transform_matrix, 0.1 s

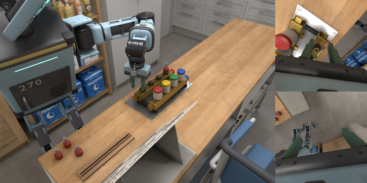R 307 -394 345, 0 0 -100, 0 -100 0, 110. L 344 360 118, 0 0 -100, -86 -50 0, 40. Base. Camera 989 -93 763, -62 43 -65, 59 80 -3
right matrix: 1.000 0.000 0.000 0.307 0.000 -1.000 -0.001 -0.394 0.000 0.001 -1.000 0.345; gripper: 0.110
left matrix: 0.503 -0.864 -0.005 0.344 -0.864 -0.503 0.003 0.360 -0.005 0.002 -1.000 0.118; gripper: 0.040
base: 0.000 0.000 0.000

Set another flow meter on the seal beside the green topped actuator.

right matrix: 1.000 -0.001 -0.001 0.307 -0.001 -1.000 0.001 -0.394 -0.001 -0.001 -1.000 0.345
left matrix: 0.555 -0.832 -0.006 0.356 -0.832 -0.555 0.003 0.309 -0.006 0.003 -1.000 0.115
